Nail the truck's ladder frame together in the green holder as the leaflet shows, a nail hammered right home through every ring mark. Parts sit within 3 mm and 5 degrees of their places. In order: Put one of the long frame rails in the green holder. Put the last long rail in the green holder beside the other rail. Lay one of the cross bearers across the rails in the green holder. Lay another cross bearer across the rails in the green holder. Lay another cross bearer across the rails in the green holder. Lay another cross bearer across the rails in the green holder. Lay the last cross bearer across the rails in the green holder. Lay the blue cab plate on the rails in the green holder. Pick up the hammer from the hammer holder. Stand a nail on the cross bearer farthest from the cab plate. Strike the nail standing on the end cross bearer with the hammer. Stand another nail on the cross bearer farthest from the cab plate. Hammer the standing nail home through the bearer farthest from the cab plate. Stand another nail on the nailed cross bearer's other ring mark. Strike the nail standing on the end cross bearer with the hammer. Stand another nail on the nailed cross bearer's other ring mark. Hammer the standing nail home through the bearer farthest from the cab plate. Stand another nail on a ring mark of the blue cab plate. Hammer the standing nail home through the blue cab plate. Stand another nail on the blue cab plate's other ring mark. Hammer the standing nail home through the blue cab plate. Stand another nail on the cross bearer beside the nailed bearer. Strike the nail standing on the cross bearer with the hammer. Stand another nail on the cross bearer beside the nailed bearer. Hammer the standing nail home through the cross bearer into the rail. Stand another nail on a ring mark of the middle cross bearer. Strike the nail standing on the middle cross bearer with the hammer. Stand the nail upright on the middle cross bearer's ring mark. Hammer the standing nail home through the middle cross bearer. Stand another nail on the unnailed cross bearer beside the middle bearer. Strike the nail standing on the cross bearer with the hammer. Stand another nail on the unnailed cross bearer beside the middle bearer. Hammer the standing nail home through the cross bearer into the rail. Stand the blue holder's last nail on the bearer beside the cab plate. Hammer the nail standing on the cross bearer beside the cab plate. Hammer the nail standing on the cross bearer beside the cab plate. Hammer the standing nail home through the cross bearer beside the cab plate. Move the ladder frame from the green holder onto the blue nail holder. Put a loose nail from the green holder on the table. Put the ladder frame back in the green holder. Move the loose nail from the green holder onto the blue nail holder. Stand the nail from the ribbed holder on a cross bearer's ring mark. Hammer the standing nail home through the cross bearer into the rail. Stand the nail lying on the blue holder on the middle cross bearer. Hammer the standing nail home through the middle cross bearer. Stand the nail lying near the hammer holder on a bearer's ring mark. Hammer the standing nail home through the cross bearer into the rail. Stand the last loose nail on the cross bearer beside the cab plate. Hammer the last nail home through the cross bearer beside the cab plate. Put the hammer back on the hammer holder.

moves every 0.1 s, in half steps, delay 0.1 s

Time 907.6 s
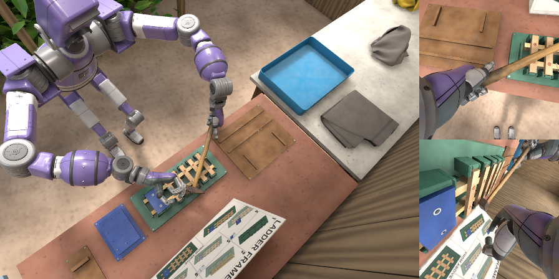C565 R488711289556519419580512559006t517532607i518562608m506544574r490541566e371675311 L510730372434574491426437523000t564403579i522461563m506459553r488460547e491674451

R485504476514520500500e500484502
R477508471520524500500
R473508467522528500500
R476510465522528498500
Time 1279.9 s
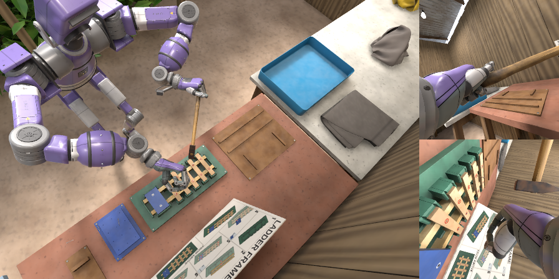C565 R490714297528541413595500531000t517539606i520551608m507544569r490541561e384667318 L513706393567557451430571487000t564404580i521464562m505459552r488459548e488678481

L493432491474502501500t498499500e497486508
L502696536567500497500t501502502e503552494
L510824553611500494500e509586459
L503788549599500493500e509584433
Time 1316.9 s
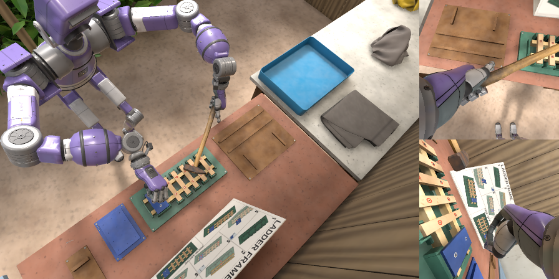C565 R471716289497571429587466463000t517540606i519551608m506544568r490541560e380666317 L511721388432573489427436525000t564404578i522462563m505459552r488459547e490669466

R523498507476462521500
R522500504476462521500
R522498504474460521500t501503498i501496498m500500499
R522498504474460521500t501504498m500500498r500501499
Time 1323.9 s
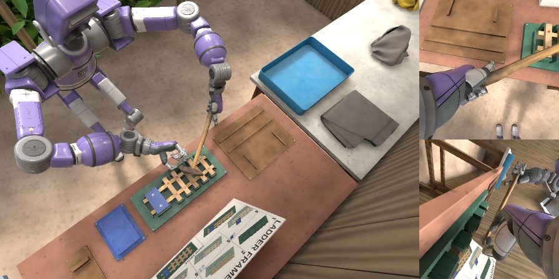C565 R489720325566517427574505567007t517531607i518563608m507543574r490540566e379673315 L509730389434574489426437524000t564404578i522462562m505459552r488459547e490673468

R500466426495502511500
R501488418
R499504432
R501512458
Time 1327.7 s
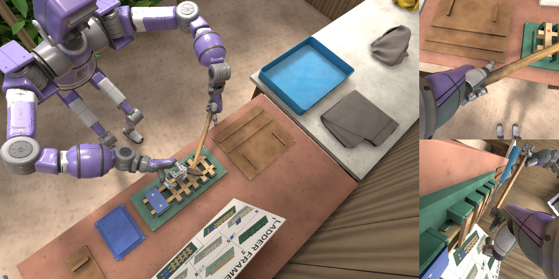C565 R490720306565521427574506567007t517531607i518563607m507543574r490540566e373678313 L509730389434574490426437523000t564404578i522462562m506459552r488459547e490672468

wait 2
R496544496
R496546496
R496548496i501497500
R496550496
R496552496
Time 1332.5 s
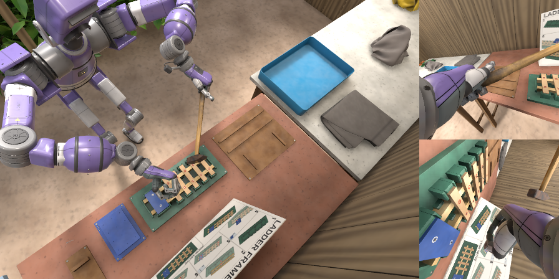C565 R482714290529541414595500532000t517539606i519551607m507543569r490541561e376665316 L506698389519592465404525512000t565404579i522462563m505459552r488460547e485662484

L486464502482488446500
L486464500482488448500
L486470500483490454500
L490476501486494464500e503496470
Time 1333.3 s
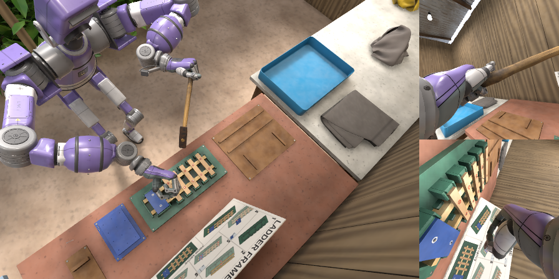C565 R482714290529541414595500532000t517539606i519551607m507543569r490541561e376665316 L504663384566548442430567476000t565404578i522463562m505459552r487459547e485654474

L506748541585500495500e519566494
L510832553615500493500e526588463
L502736540583500495500e517566454
Ri500499499 L496476500490500503500e497494510
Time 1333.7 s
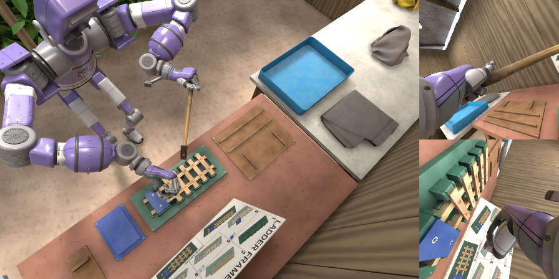C565 R482714290529541414595500532000t517539606i519551607m507543569r490541561e377665316 L504711393568570477432572517000t565404579i522463562m505459552r487459547e490669468

L493340469427500506500t498499500e492464539
L494482481441500506500t497498500e506526499
L500642496t500501502e516586466
L502618498496502502500t501502502e509564473
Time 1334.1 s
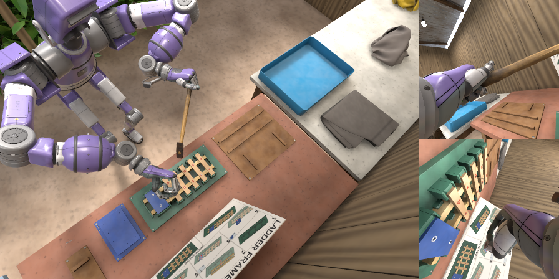C565 R482714291529541414595500532000t517539606i519551607m507543569r490541561e376665316 L503705389567562459431572496000t563403578i522463562m505459552r488459548e490672468

L496538500
Lt501501501
hold
hold
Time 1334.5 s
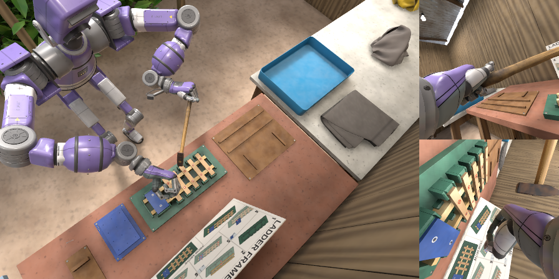C565 R482714290529541414595500532000t517539606i519551607m507543569r490541561e376665316 L503715389567561458431573496000t563404579i522463562m505459552r488459548e490675467

hold
L500498500
L502500500
hold
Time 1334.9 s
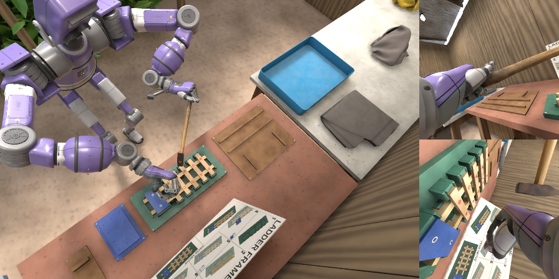C565 R482714290529541414595500532000t517539606i519551607m507543569r490541561e376665316 L504715389567561458431573496000t564404579i522463562m505459552r488459548e490675467

hold
L498498500
L498488498492500503500
Ri500498499 L498386482455498505500e496468514
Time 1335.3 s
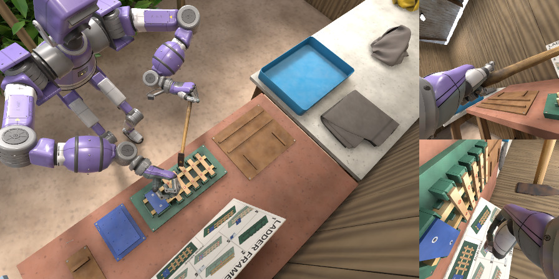C565 R482714290529541414595500532000t517539606i519551607m507543569r490541561e376665316 L504714389567561458431572496000t564404579i522463562m505459552r488459548e490675467

Re502494502 L498272464415498509500e492440521
L497398490459500504500e494476513
L500656532549500497500e505546489
L508816551605500493500e510594449
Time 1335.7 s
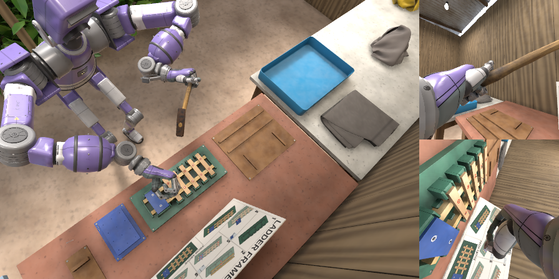C565 R482714291529541414595500532000t517539606i519551607m507543569r490541561e377664316 L504703387566556450430569484000t564403578i522463561m505459552r488459548e490672469

L506822553612500492500e503608418
L498606520536500498500e501540474
L494368485457500507500e499456546
L497208451409500508500e493402560
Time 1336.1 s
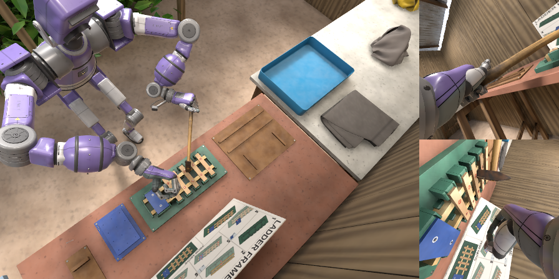C565 R482714290529541414595500532000t517539606i519551607m507543569r490541561e377664316 L505727392567565464430572501000t563402577i522463563m505459552r488459547e491680465

L492180445393500506500t499501502e490404537
L494388485462500502500t500501501e497468512
L501648526551502496500t501501501e504542486
L508810551610500492500e509588451
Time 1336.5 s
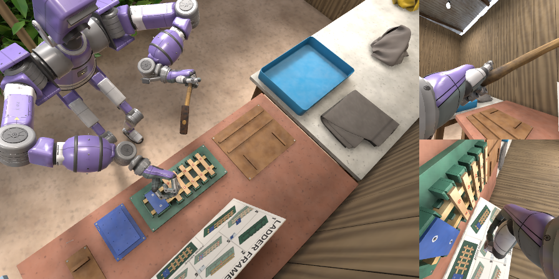C565 R482714290529541414595500532000t517539606i519551607m507543569r490541561e377664316 L504705387566556450429569484000t563403578i522462562m505459552r488459547e490673469

L506814555612502490500e503600422
L498606522536502498500e499538474
L494364483457500507500e499454546
L497210451409500508500e495404564
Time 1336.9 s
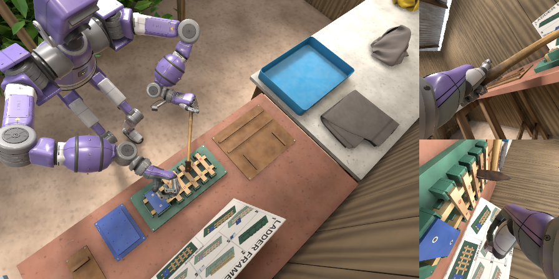C565 R482714290529541414595500532000t517539606i519551607m507543569r490541561e377664316 L504727392567565464431572501000t563402577i522463563m505459552r488459547e491680465

Re500502500 L494184445395502507500t499501502e490406539
L493392487466502502500e496468514
L501652528555500496500t501501501e506542487
L508808551607500494500e509592453
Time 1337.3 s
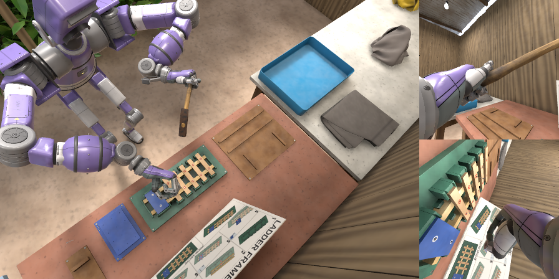C565 R482714290529541414595500532000t517539606i519551607m507543569r490541561e377664316 L504705387566557451430569485000t563403578i522462562m505459552r488459547e490673468

L506814553610502490500e503604422
L498608522537502496500e499536470
L491372487461500506500e499454542
L495320473449500504500e499432546
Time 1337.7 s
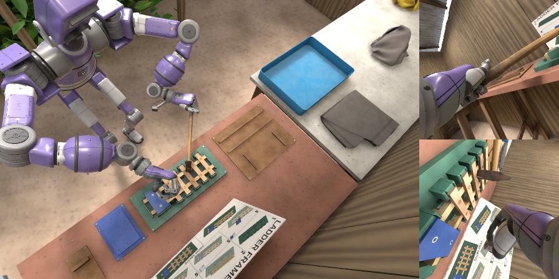C565 R482714290529541414595500532000t517539606i519551607m507543569r490541561e377664316 L504728392567565465431572502000t563402577i522463563m505459552r488459547e491680464

L498406486474502501500t499501502e498464522
L500484498t500501502e499494508
Lt500501501
L500488498494500499500
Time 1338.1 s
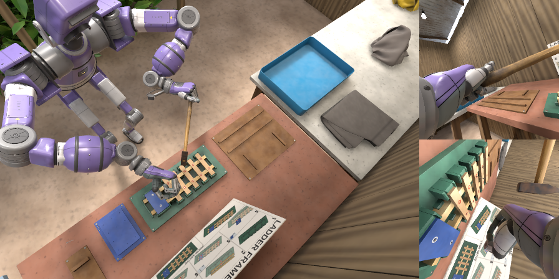C565 R482714290529541414595500532000t517539606i519551607m507543569r490541561e377664316 L504716390567562458431572495000t564403579i522463562m505459552r488459547e490676467

L498384480457500503500e496470518
L496272459417502507500e491440525
L496404485464504502500t499500500e496474516
L501654530551502496500t501501501e505540490
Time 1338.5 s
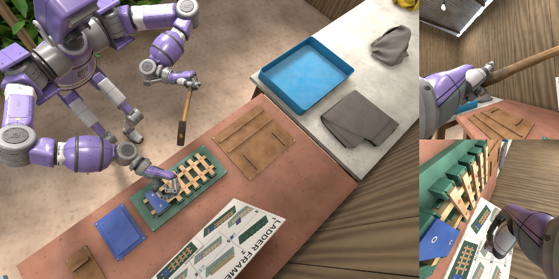C565 R482714290529541413595499532000t517539606i519551607m507543569r490541561e377664316 L503689384565547440430566475000t562401576i522462562m505459552r488459548e489668470

L508814551607500494500e509594451
L506822555612500492500e503608418
L498610522538500498500e500538468
L494366485459500508500e499450546
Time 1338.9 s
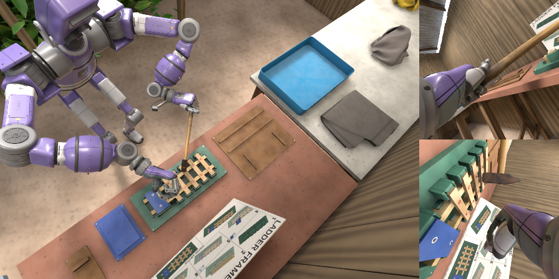C565 R482714290529541414595500532000t517539606i519551607m507543569r490541561e377664316 L504738393568568471432573511000t558395569i523461563m506461554r488464550e491684462

L495218453415500509500e495402562
L494180445397500505500t500502503e488404535
Re500498500 L494388485464500500500t497500501e494470513
L503650528555500496500t500501501e505542489
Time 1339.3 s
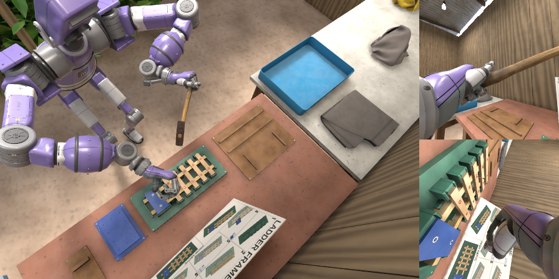C565 R482714290529541413595500532000t517539606i519551607m507543569r490541561e377664316 L503689384566546440430566474000t562401576i522462561m505459552r488459548e489668470

L508816553611500494500e509592453
L504820555614502490500e503606420
L498604520537502496500e499536470
L494366485459500508500t508509510e499448544
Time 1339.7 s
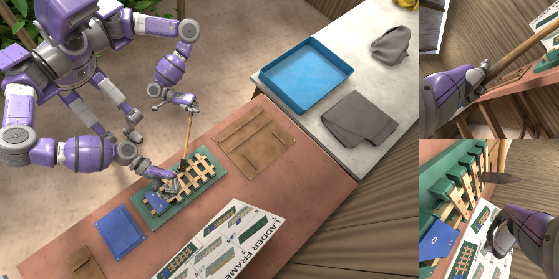C565 R482714290529541414595500532000t517539606i519551607m507543569r490541561e377664316 L504739393568567470433573512000t556394568i523461563m506460554r488464551e491684461

L499218456414498511500e495400562
L496184445399500507500t501503504e490406539
L494380483462500502500t498500501e494468515
L501650528553500496500t501501501e506540487
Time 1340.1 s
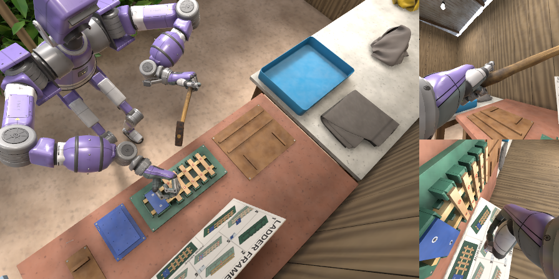C565 R482714290529541413595499532000t517539606i519551607m507543569r490541561e377664316 L503690384565547440429566475000t562401576i522462561m505459552r488459548e489669470

L508812553608500492500e509590451
L506810553610500490500t502502502e503604420
L497610524538500498500e499538470
L496364485455498507500e499452544
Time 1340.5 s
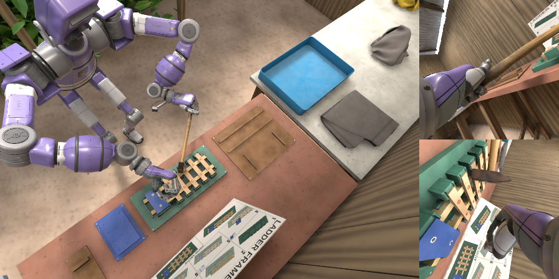C565 R482714290529541414595500532000t517539606i519551607m507543569r490541561e377664316 L504740393568568472433573513000t559396570i523461562m506460554r488463550e491684461

L499214454411498508500e495404562
Re500502500 L496182445395500507500t500502503e490406539
L493390487463500504500t498500500e496466514
L501648528553500496500t501501501e505544489
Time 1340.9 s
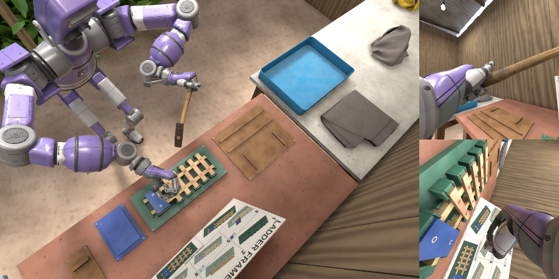C565 R482714290529541414595500532000t517539606i519551607m507543569r490541561e377665316 L503691384565547441429566475000t562401576i522462561m505459552r488459548e490669470

L508806551608500492500e509590451
L504812553610500492500e503602420
L495610524538500498500e499538470
L494358483455500507500e501446548
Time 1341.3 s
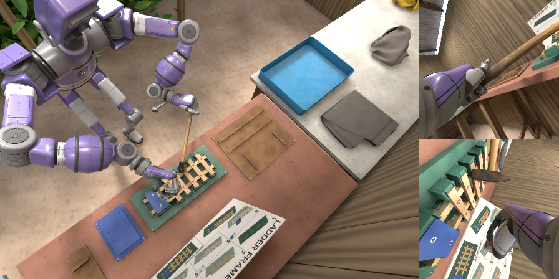C565 R482714290529541414595500532000t517539606i519551607m507543569r490541561e377664316 L504740393568568472433573513000t559396570i523461562m506460554r488463550e491685461

L501216456411498508500e497400564
L496180445393500506500t500503503e491406543
L494382485461500504500t500501501e496468520
L501644528551500497500e504540486
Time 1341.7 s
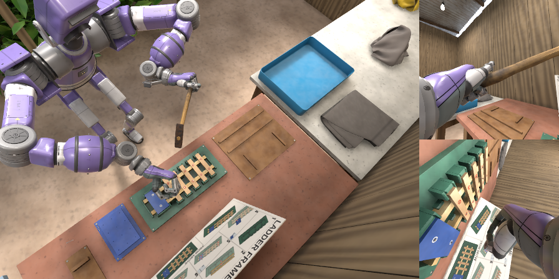C565 R482714290529541413595499532000t517539606i519551607m507543569r490541561e377664316 L503691384565547441430566475000t561401576i522462561m505459552r488459548e490669470

L508814553610500492500e508592447
L506818553612500490500e501608416
L498602520536500498500e499536470
L494358483457500507500e501446548
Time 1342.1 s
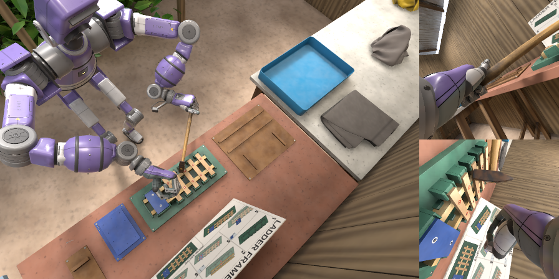C565 R482714290529541414595500532000t517539606i519551607m507543569r490541561e377664316 L504740393568568472433573513000t557395570i523461562m506460554r488463551e491685461

L499216456413498509500t507509510e497400564
L496186447395500507500t501502503e489406541
L494382485460500502500t500501501e496466518
L501654528555500496500t501502501e506544487
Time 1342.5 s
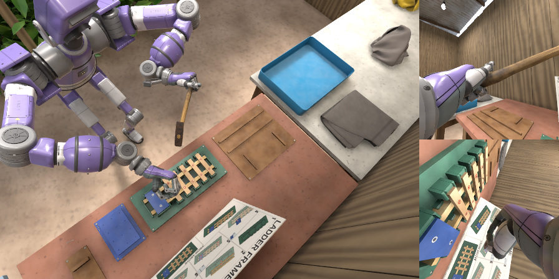C565 R482714290529541413595499532000t517539606i519551607m507543569r490541561e377664316 L503691384565547441430566475000t562401577i522462561m505459552r488459548e490669470

L508812551610500492500e510592449
L504814553612500492500e501604418
L496602522536500498500e501534474
L493372489459500506500e501452546
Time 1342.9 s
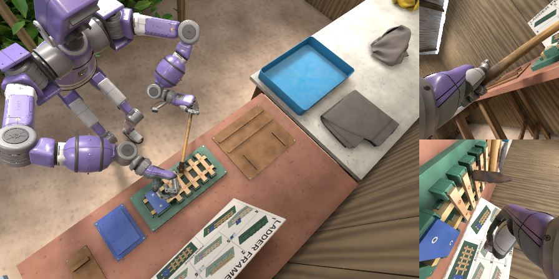C565 R482714290529541414595500532000t517539606i519551607m507543569r490541561e377664316 L504740393568568472432573513000t556395569i523461562m506460554r488463551e491685461

L500326478453498505500e501432550
L500408486478500502500t501502503e498464520
hold
Lt501501501
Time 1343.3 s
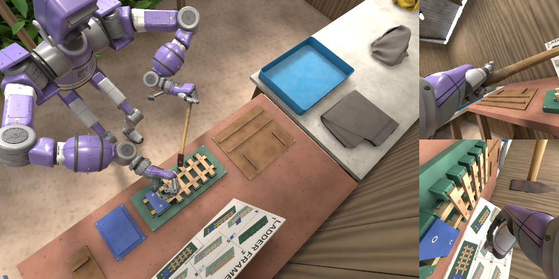C565 R482714290529541414595500532000t517539606i519551607m507543569r490541561e377664316 L504718390566562458431572498000t564403579i522463561m505459552r488459548e490676467

hold
hold
L498496502494500501500
L496494502
L498496500
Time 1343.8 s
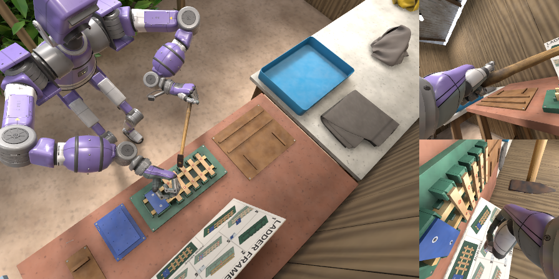C565 R482714290529541414595500532000t517539606i519551607m507543569r490541561e377664316 L504718390567562458431573498000t564404579i522463562m505459552r488459548e490676467

L500498500494500501500
hold
hold
L515362473447506508500e493462544
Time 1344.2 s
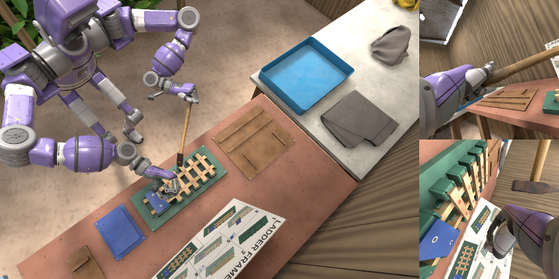C565 R482714290529541414595500532000t517539606i519551607m507543569r490541561e377664316 L504718390567562458431572497000t564404579i522463562m505459552r488459548e490676467

L527268455412512513500e487436565
L521418488470510503500t498499500e493476546
L515678532561504493500t500501502e506544499
L515810550608502486500t501503503e512586447
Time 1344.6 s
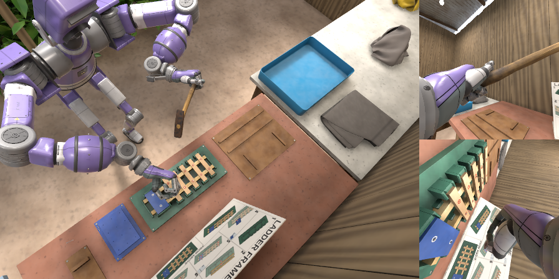C565 R482714291529541414595500532000t517539606i519551607m507543569r490541561e377665316 L507700386562553442428568486000t563402577i522463561m505459552r488459548e489673474

L509784547600502485500e508588422
L496556514519500496500e502520484
L492328479446498512500e494446556
L495198451408498516500e489406561
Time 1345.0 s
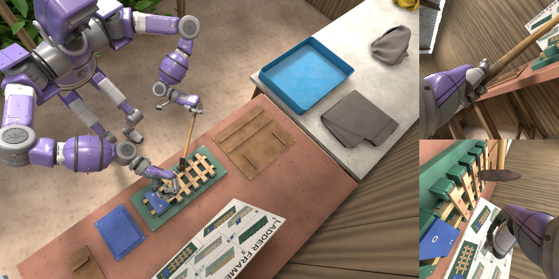C565 R482714290529541414595500532000t517539606i519551607m507543569r490541561e377664316 L509731391565565461432573509000t561399574i522462562m505459553r488460548e490678472

L492204449404500514500t500501503e487416529
L495438493482500502500e497480506
L504690533568500489500t501501501e508550481
L512826554614500484500e514590443
